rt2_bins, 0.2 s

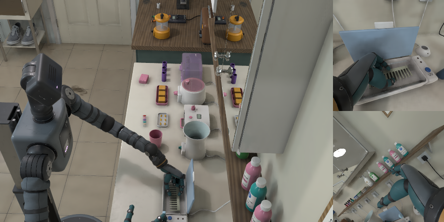R 452 -336 397, 42 91 2, 88 -42 23, 96, tips 15 -12 123, 21 106 124, 4 106 125, -13 107 122, -28 104 102. L 551 -10 36, 4 -61 -79, -100 -6 0, 17, tips 15 -24 124, 15 -66 125, 6 -45 63, -11 -43 56, -22 -42 51. Camera 508 -946 1396, 0 74 -68, 100 2 2

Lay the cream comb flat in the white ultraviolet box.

0 128 128 128 128 128 128 0 128 128 128 128 128 128 128 128 128 128 128 128 128 128 128 128 129 121 128 128 128 250 128 128 128 128 128 128 128 128 128 128 128 128 128 128 128
